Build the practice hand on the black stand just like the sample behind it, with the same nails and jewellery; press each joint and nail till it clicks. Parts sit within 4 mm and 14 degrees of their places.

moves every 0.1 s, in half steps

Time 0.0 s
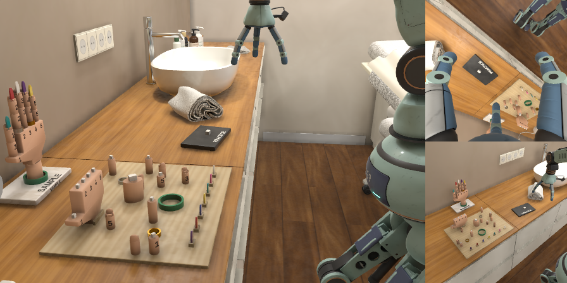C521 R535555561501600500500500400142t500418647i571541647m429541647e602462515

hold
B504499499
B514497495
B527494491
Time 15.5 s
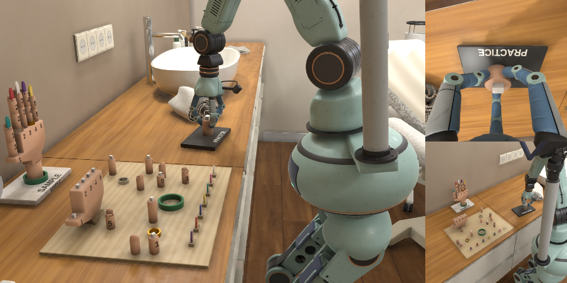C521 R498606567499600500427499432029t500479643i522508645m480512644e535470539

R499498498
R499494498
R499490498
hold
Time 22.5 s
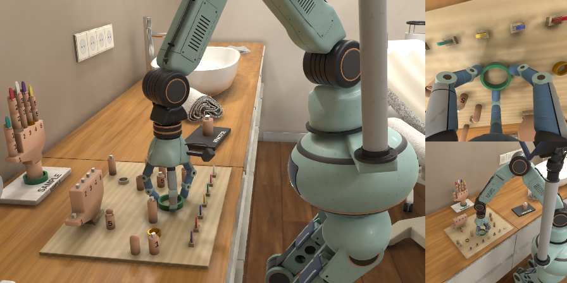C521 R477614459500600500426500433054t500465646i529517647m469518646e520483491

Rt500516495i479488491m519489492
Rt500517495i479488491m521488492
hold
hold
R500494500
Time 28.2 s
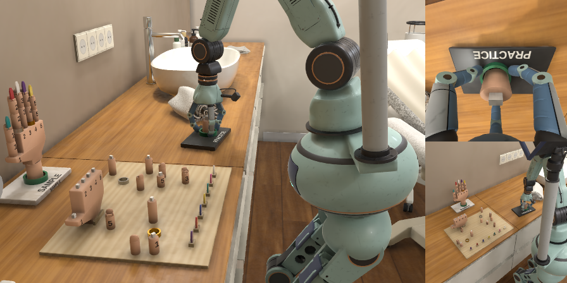C521 R498612567500600501426500433054t500464646i529517646m469517646e531473541

Rt500496500i503502500m497502500
Rt500493500i508504500m494504500
Rt500493500i507504500m494504500
Rt500496500m496502500
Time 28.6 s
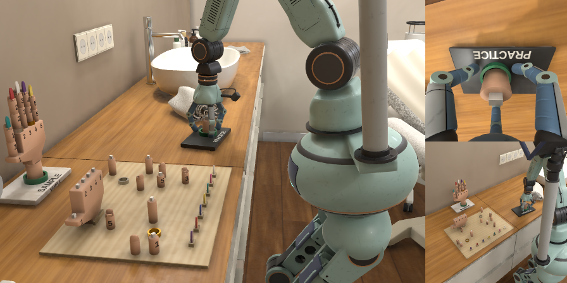C521 R498612567500600501426500433068t500457646i536520646m464521646e531473541

hold
hold
hold
R501492497
R502480495
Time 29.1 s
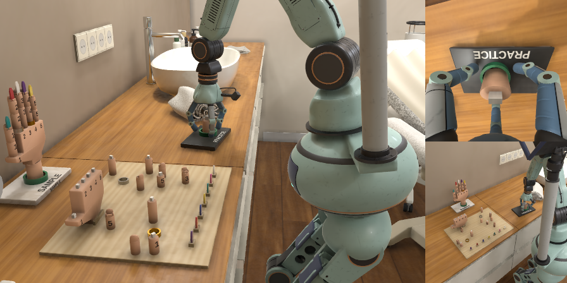C521 R498611567500600501426501433070t500457646i537521646m463521646e532473541

R503466481
R501452467t500497500i503502500m497502500
R495444448499498498500
R489442428
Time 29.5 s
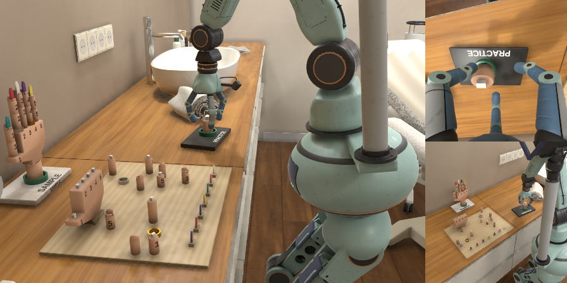C521 R497600558500600501426501432075t500455646i539522646m461522646e539467534

R481448413498496501500
R472458403
R466466397497496499500
R461472397497496499500
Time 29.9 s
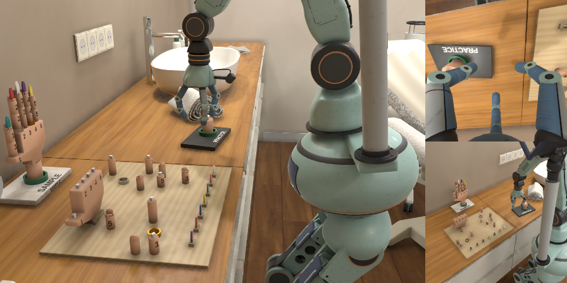C521 R491591536500600501428501430076t500454646i540523646m460523646e547463524

R460476395497496499500
R458480394496496502500
R456484395496494502500
R454488396497494499500
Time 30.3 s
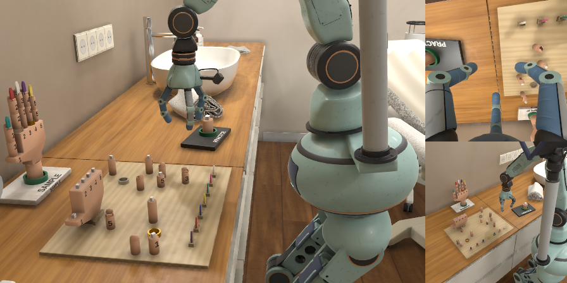C521 R482587514500600501431501428076t500454646i540523646m460523646e545463519

R452490396497496499500
R449492394498496501500
R450492395498494501500
R450494395
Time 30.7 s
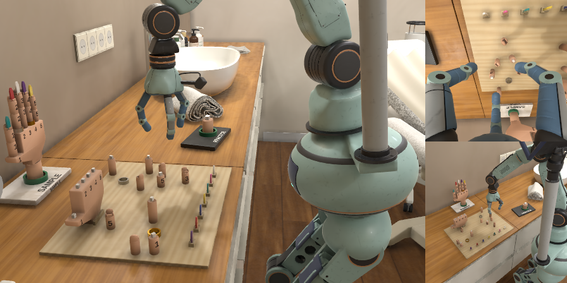C521 R471584491500600502433501426076t500454646i540523646m460523646e537467512

R448496396496496500500
R446498397496496502500
R446502401498496501500
R444504402498496501500
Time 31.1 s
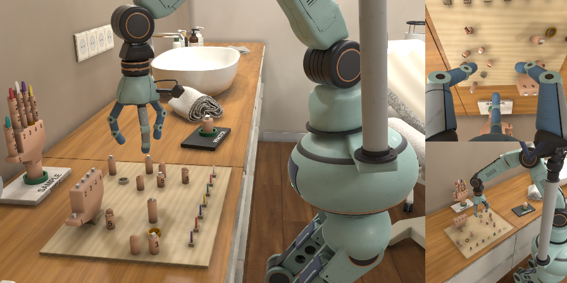C521 R459584469500600501435501424076t500454646i540523646m460523646e526475502

R443504405498496501500
R442506409498496501500
R445510421
R449512435498498501500
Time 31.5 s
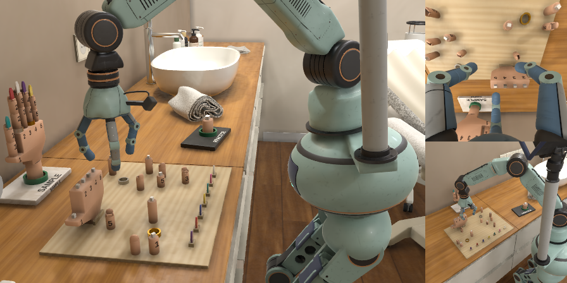C521 R447586450501600501437501422076t500454646i540523646m460523646e516486491

R456512453
R465512469499498503500
R476508484
R486506493
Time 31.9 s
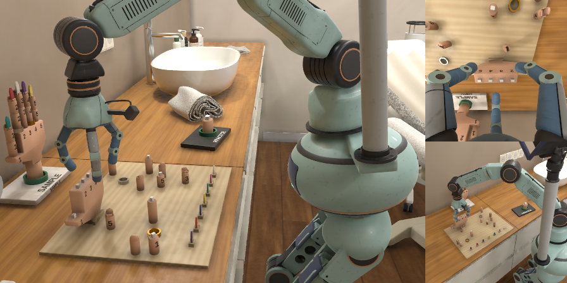C521 R440588444500600500438500422076t500454646i540523646m460523646e511495486

hold
hold
R498500501
hold
R500500500
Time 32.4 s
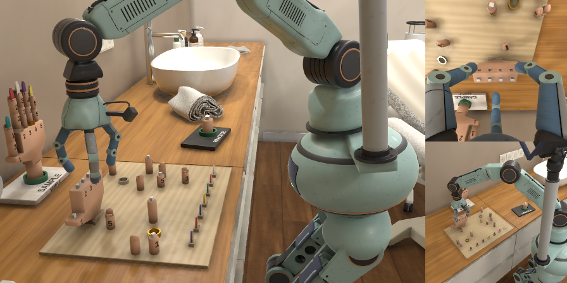C521 R439588444500600500438500422076t500454646i540523646m460523646e510496485

hold
hold
R500502500
R499504498
R499512498
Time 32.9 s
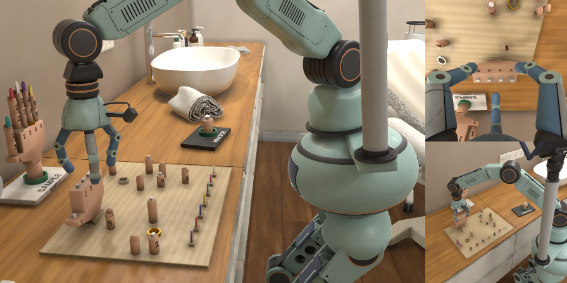C521 R439589444500600500438500422076t500454646i540523646m460523646e510496485

R497520499
R498530501
R500538500
R500532500
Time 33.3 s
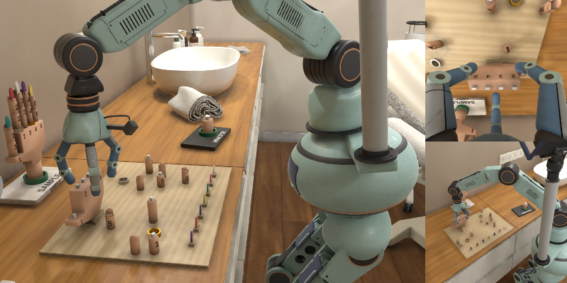C521 R439596444500600500438500422076t500454646i540523646m460523646e508499484

R500520500
R500510500
hold
hold
Rt500505500i496498500m504498500
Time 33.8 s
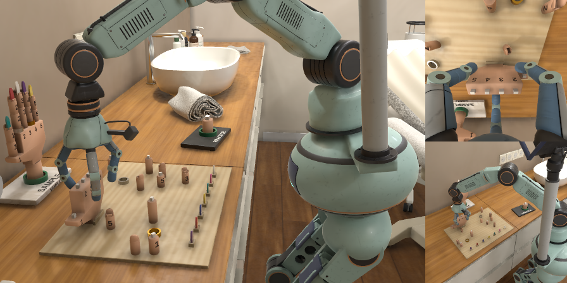C521 R439597444500600500438500422076t500454646i540523646m460523646e508500484

hold
Ri496498500
Rt500504500i496498500m504498500
Rt500504500i496498500m504498500
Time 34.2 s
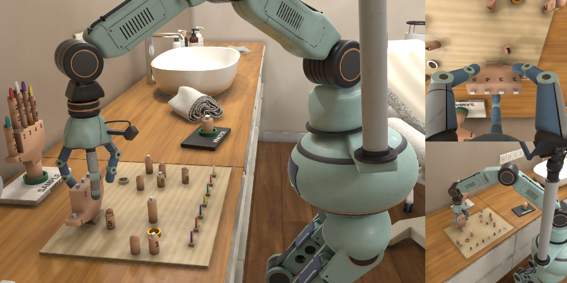C521 R439597444500600500438500422065t500460646i535520646m465520646e508499484

Rt500504500i496498500
Rt500504500i496498500m504498500
Rt500504500i496498500m504498500
Rt500504500i496498500
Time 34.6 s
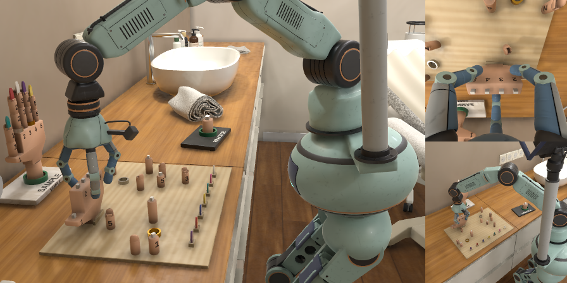C521 R439597444500600500438500422055t500465646i531518646m469518646e508499484

Rt500504500i496498500m503498500
Rt500504500i496498500m503498500
Rt500504500i496498500m503498500
Rt500504500i496498500m503498500
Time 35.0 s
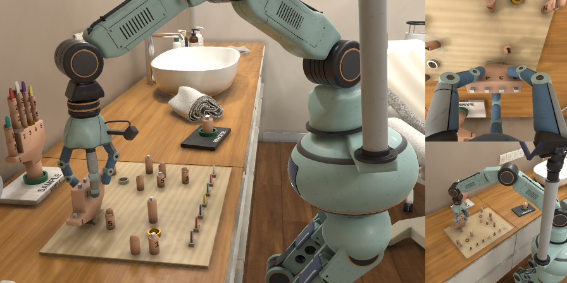C521 R439597444500600500438500422046t500470646i526516646m472516646e508499484

Rt500504500i496497500m504498500
Rt500504500i496497500
Rt500504500i496497500m499500500
Rt500504500i496498500m498501500
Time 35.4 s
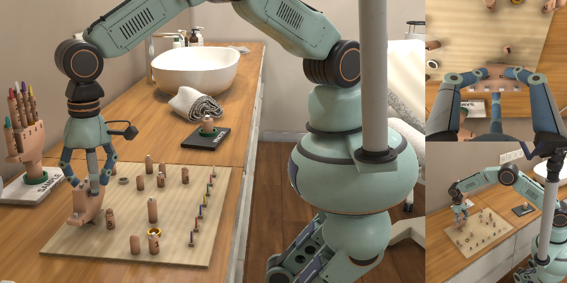C521 R439597444500600500438500422038t500475646i522512646m473516646e508499484

Rt500504500i496498500
Rt500504500i496498500
Rt500504500i496498500
Rt500504500i496498500
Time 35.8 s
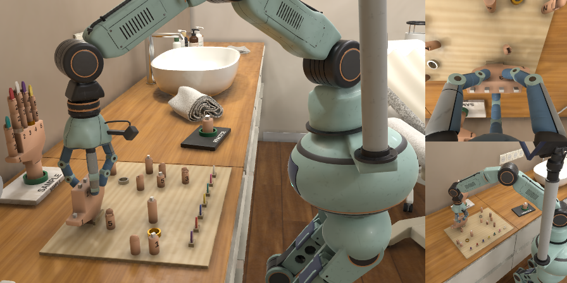C521 R439597444500600500438500422033t500480646i517510646m471517646e508499484

Rt500504500i496498500
Rt500504500i496498500
Rt500504500i496497500
Rt500504500i495497500
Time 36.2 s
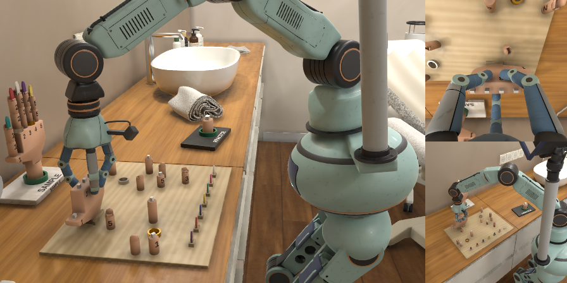C521 R439597444500600500438500422028t500484646i514508647m470517647e508500484

Rt500499500i495497500m501500500
Ri495497500m501500500
Ri494497499
Ri494497499m501499500
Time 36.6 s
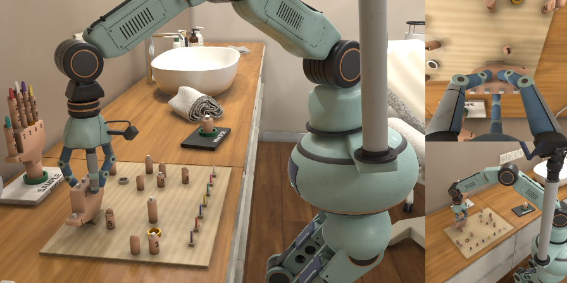C521 R439597444500600500438500422026t500483646i510505648m469518647e508500484

Ri493497499
Rt500507498i489495494m511494497
Rt500521489i473486478m530483486
Rt500531478i462480459m544475470
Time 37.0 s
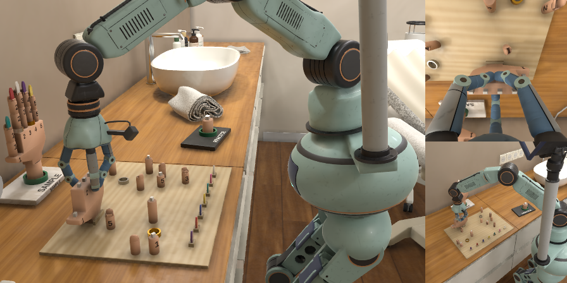C521 R439598444500600500438500422017t500490644i506500645m471516646e508500484

Rt500529477i461481455m547475464
Rt500529478i461482457m547475465
Ri461481456m546475465
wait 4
R503498501
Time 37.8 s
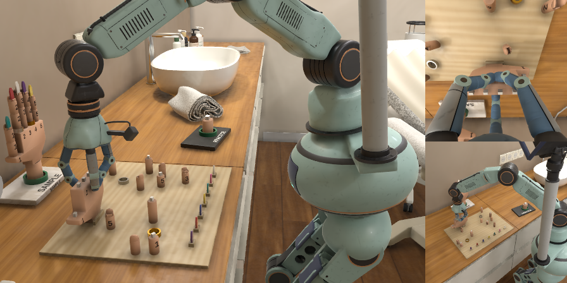C521 R439598444499600500438500422015t500491643i505500645m471516646e508499484

hold
hold
R502492499
R503486501
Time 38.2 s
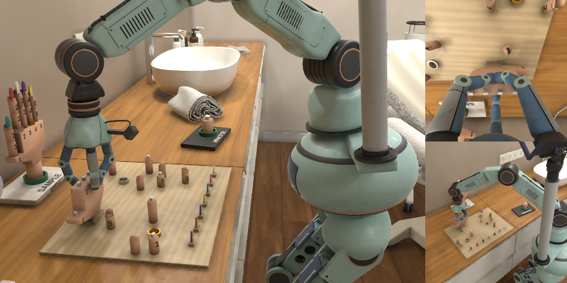C521 R439597444499600500438500422015t500491643i505499645m471516646e508499484

R504478505
R507472512
R514466529
R522464547m544472465
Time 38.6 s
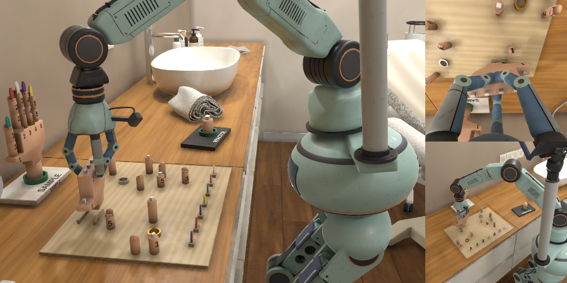C521 R442591448499600500438500422015t500491643i506498645m474519646e511494487

R533466569499502498500m543471466
R545470585499504498500
R549472596502504499500
R551476600502504499500
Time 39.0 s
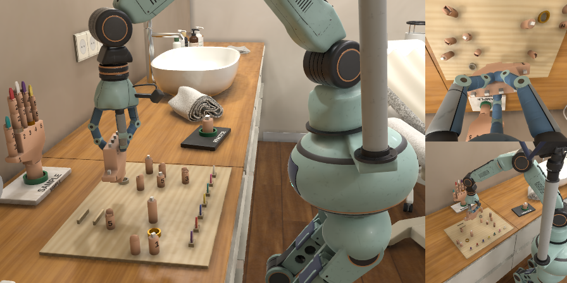C521 R451584468500600500436499423015t500491643i506498645m474518646e519481498

R552478602502504499500
R550478603502504499500
R550478603502504499500
R552480604502506499500
